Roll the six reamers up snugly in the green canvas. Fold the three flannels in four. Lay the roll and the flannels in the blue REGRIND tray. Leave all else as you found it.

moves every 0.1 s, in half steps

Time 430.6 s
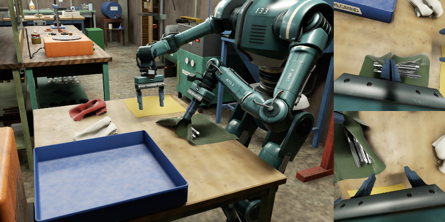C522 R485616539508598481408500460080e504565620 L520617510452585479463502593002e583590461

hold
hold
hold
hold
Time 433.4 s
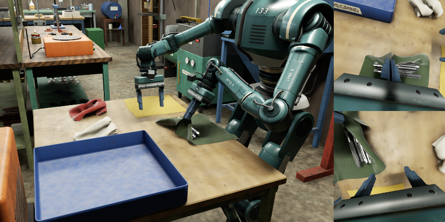C522 R485616539508598481408500460080e504565620 L520617510452585479463502593002e583590461

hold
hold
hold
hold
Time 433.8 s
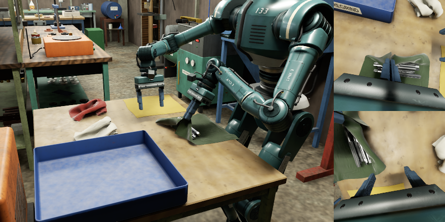C522 R485616539508598481408500460080e504565620 L520617510452585479463502593002e583590461

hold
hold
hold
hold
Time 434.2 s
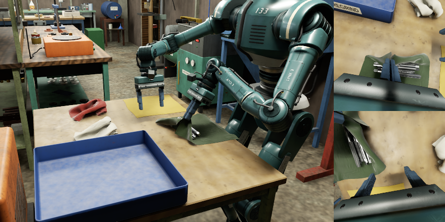C522 R485616539508598481408500460080e504565620 L520617510452585479463502593002e583590461

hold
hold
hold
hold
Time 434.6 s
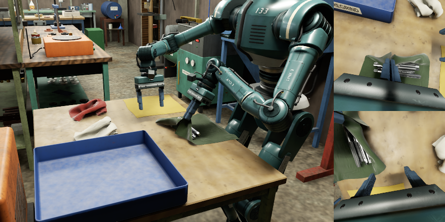C522 R485616539508598481408500460080e504565620 L520617510452585479463502593002e583590461

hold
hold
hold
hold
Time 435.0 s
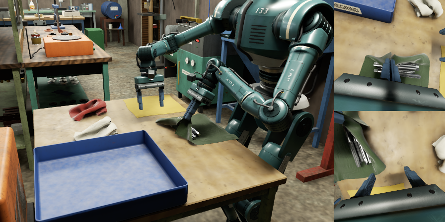C522 R485616539508598481408500460080e504565620 L520617510452585479463502593002e583590461

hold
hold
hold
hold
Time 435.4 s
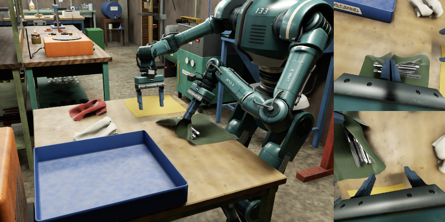C522 R485616539508598481408500460080e504565620 L520617510452585479463502593002e583590461

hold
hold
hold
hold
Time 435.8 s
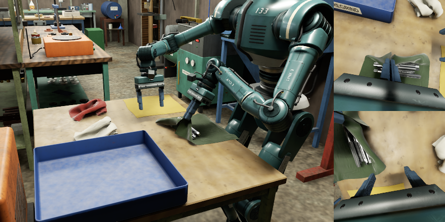C522 R485616539508598481408500460080e504565620 L520617510452585479463502593002e583590461

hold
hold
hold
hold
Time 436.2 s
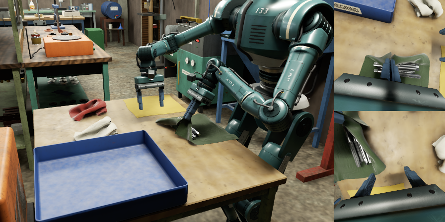C522 R485616539508598481408500460080e504565620 L520617510452585479463502593002e583590461

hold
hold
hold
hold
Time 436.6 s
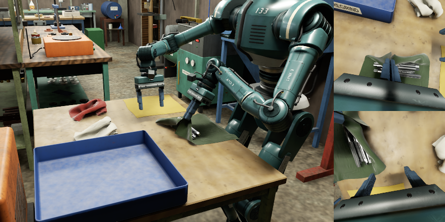C522 R485616539508598481408500460080e504565620 L520617510452585479463502593002e583590461

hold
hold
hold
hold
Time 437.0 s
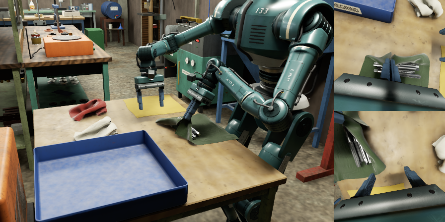C522 R485616539508598481408500460080e504565620 L520617510452585479463502593002e583590461

R501500497501500497460
R501502493502500495460
R504506485504502491460
R507510479508502485467
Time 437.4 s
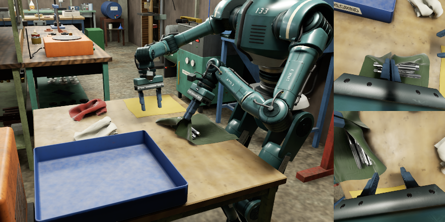C522 R486617537513598484408506461055e503565618 L520617510452585479463502593002e583590461

R507512474512502480500
R508514471513502478500
R510514470513502478500
R510512470513502478500
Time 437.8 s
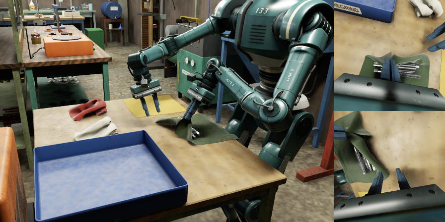C522 R487619532527596491410523463036e502566605 L520617510452585479463502593002e583590461

R510512470514502479500
R512514471514502479500
R513516473512502480500
R517516476513502482500
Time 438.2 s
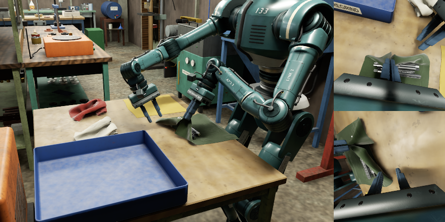C522 R490623525544590501415542469036e503566590 L520617510452585479463502593002e583590461

R520516477513502482500
R520518477514502484500
R517516480512502485500
R515514481512502487500
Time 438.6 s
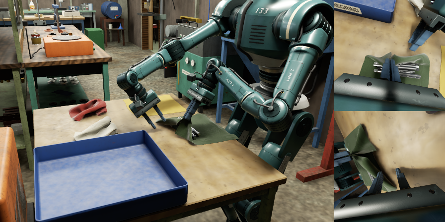C522 R494626520555583509421555475036e507565576 L520617510452585479463502593002e583590461

R512510487509502491500
R508506494
hold
R500500500500500500500
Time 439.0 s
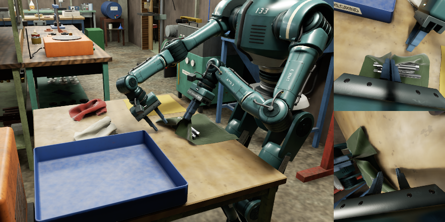C522 R496628519557581512422558477036e510564569 L520617510452585479463502593002e583590461

hold
hold
hold
hold
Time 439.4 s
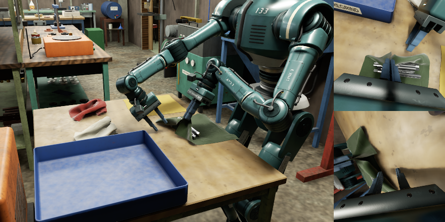C522 R496627519557581512422558477036e510564569 L520617510452585479463502593002e583590461

hold
hold
hold
hold
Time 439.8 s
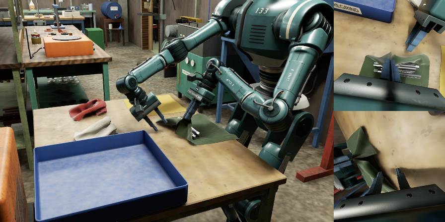C522 R496627519557581512422558477036e510564569 L520617510452585479463502593002e583590461

hold
hold
hold
hold
hold
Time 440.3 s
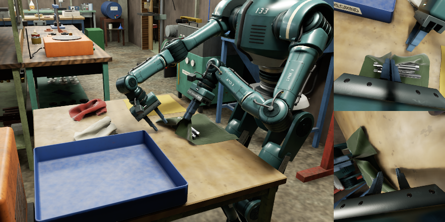C522 R496627519557581512422558477036e510564569 L520617510452585479463502593002e583590461

hold
hold
hold
hold
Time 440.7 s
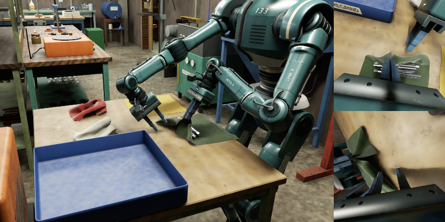C522 R496627519557581512422558477036e510564569 L520617510452585479463502593002e583590461

R500500500500500500464
R499502503
R498502505500498500500
R500502509
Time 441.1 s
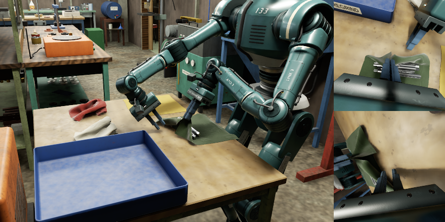C522 R495628520557581512422558476012e510564569 L520617510452585479463502593002e583590461

R500502509500498500500
R498502510500498500500
R498502510500496500500
R499504512
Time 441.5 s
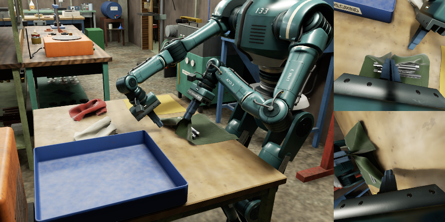C522 R495628522557581513423558475000e509565571 L520617510452585479463502593002e583590461

R498504510500498500500
R498502510500498500500
R498502510
R498502510500498500500
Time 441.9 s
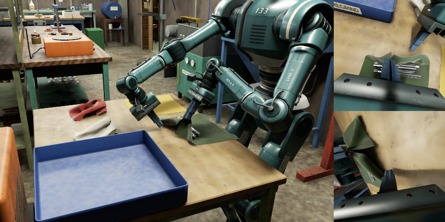C522 R495629524557581514423558474000e509566573 L520617510452585479463502593002e583590461

R500502509498496501500
R500502509
R503504510500498500500
R507504510500498500500
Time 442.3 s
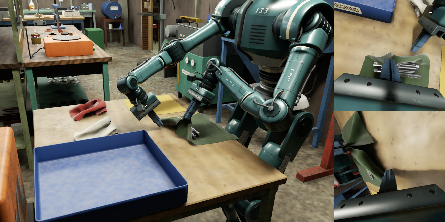C522 R495629526556581515423558472000e508567576 L520617510452585479463502593002e583590461

R512504510497496499500
R513504509497496499500
R513502509
R513500509500498500500
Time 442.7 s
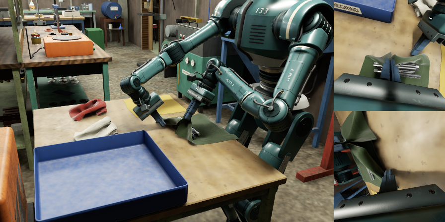C522 R498630528556582515424557469000e508569580 L520617510452585479463502593002e583590461

R514500511e494504523
R515500508
R515498508
R515498508
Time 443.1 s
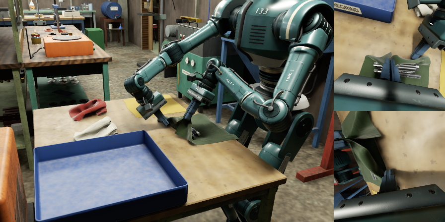C522 R501630530556582515424557469000e507570585 L520617510452585479463502593002e583591461

R510498506
R505500502
R503500501
hold
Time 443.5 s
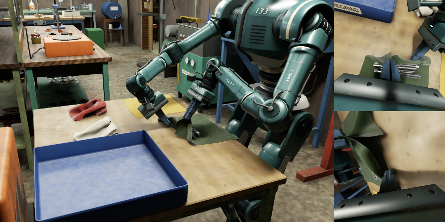C522 R502630531556582515424558469000e507571587 L520617510452585479463502593002e583591461

hold
hold
hold
hold
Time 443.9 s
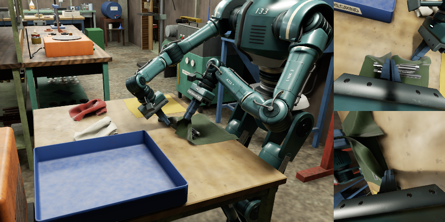C522 R502630531556582515424558469000e507571587 L520617510452585479463502593002e583591461

hold
R500498500498500501500
R500496500
R501492502497500504500 L503502501
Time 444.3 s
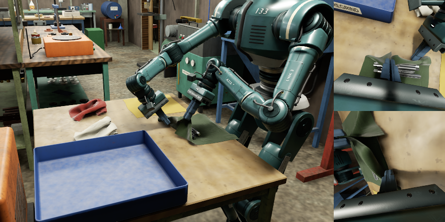C522 R502629531556582515424557468000e506571587 L520617510452585479463502593002e583591461

R504488503496500506500 L503502501501500502500
R504486503495498507500 L505502502
R504484503493498508500 L505502502
R505484502494498510500 L504504500
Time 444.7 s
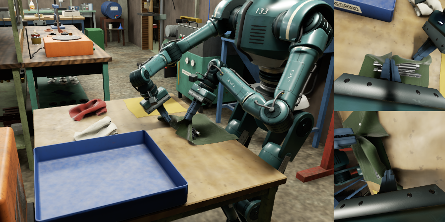C522 R503626531550586511421551465000e505571592 L521617511451585479463501593002e584591460

R506486504494500510500 L503504501
R508490503494500510500 L505504502
R510494506494498510500 L506506504500502500500
R513496507493498513500 L508508503
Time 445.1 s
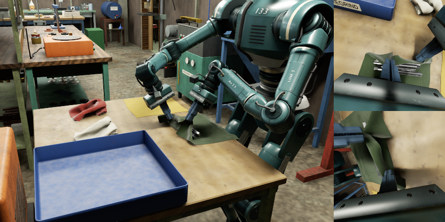C522 R505624532544589508418544463000e505571598 L522618511451585480463501593002e585591460

R515498508493500513500 L508510503
R515500508494500514500 L509510504
R515500508493498513500 L511510504
R515500508493498513500 L510508502e503498496
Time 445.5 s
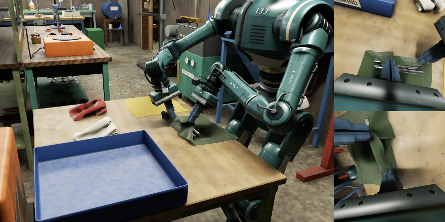C522 R508624534534594503414532460000e505572605 L524621512451585480464501593002e587592460

R515500508495500512500 L510508502
R514500506495502512500 L508510503
R513502509495502512500 L511512504
R515502508495502512500 L508510503
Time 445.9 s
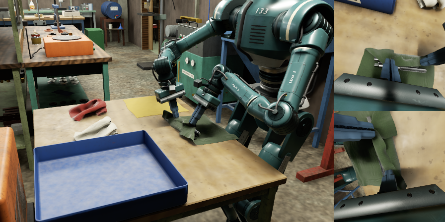C522 R511624536525597499411522460000e506572610 L526623512451585480464501593002e588592460

R513500507496502511500 L507508501
R509500504497500508500 L505506502
hold
hold
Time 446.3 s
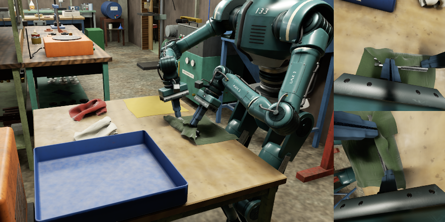C522 R513624536520598497410517459000e506573613 L527624513451585480464501593002e589593460

hold
hold
hold
hold
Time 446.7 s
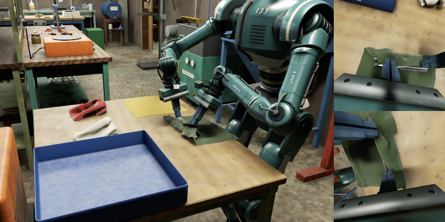C522 R513624536520598497410517459000e506573612 L527624513451585480464501593002e589593460

hold
hold
hold
hold
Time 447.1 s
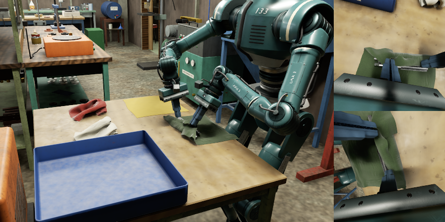C522 R513624536520598497410517459000e506573612 L527624513451585480464501593002e589593460

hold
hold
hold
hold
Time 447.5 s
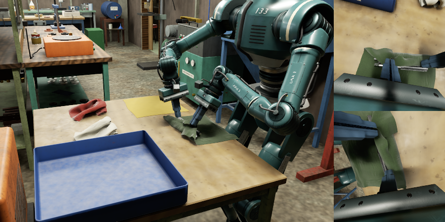C522 R513624536520598497410517459000e506573612 L527624513451585480464501593002e589593460

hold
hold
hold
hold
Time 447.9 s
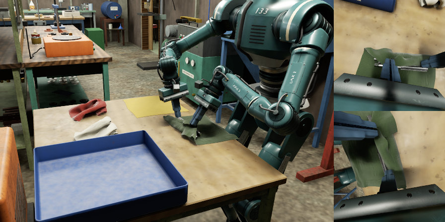C522 R513624536520598497410517459000e506573612 L527624513451585480464501593002e589593460

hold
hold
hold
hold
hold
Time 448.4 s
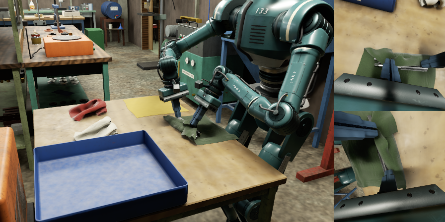C522 R513624536520598497410517459000e506573612 L527624513451585480464501593002e589593460

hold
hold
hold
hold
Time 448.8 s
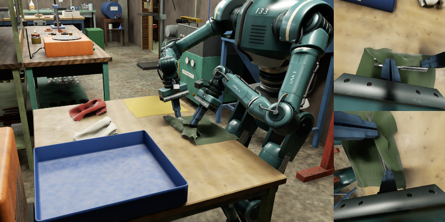C522 R513624536520598497410517459000e506573612 L527624513451585480464501593002e589593460

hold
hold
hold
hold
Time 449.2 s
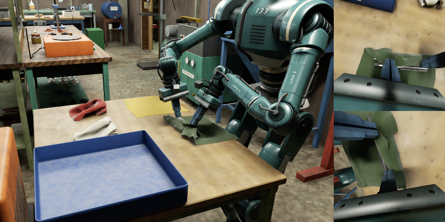C522 R513624536520598497410517459000e506573612 L527624513451585480464501593002e589593460

R499498498498500501500 L500500500503500501500
R496494493496500502500 L500500500508500503500
R494488487493502504500 L502498499518500504500
R490482480489502505500 L501496497526500507500
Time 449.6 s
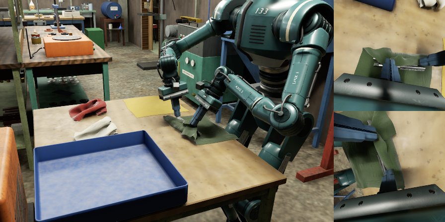C522 R512622534518598493410514460000e506572613 L527623513449585488464492593002e591593458

R488482477488502508500 L499498498529500508500
R489486474490502507500 L500498500528500506500
R492494470492502506500 L499498498525500505500
R495500467492502506500 L500500500523502506500e531488473
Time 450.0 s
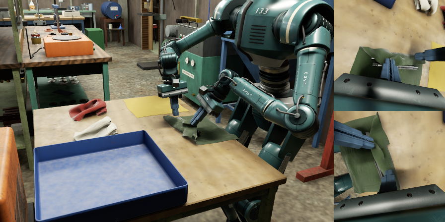C522 R510620530514598487409508460000e506572611 L527623513445584502464474590002e600592452

R496504466492500506500 L500500500521502507500
R499506467494500505500e497500481 L500500500519502506500
R499508471496502504500 L500500500518502504500
R499510476496502504500 L500498500515500504500
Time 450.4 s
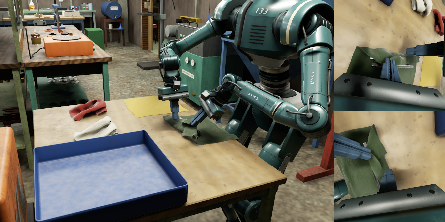C522 R509621522510598482408502461000e506572607 L527623512441579516467459585002e606590448

R502514486 L500498500508500503500
R504518494 L500500500
R506518499
R507514501
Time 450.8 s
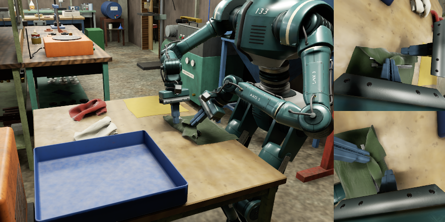C522 R510625521509598481408501461000e507574606 L527623513441579518467457584002e607589447

R511506504
R514502506
R518502509
R520502508
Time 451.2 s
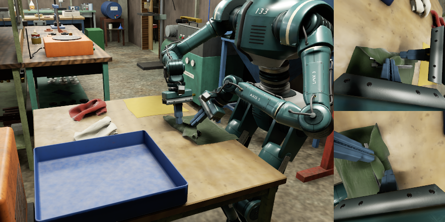C522 R513626522509598481408501461000e507575607 L527623512441579518467457584002e607589447

R517500507
R516498505
R515500508
R516500510
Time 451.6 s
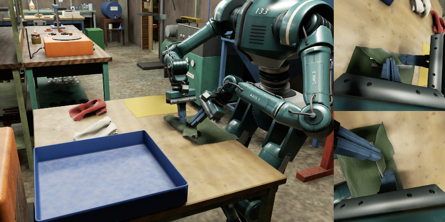C522 R517625524509598481408500461000e508576608 L527623512441579518467457584002e607589447

R516500510
R517500507
R516502510
R516500510
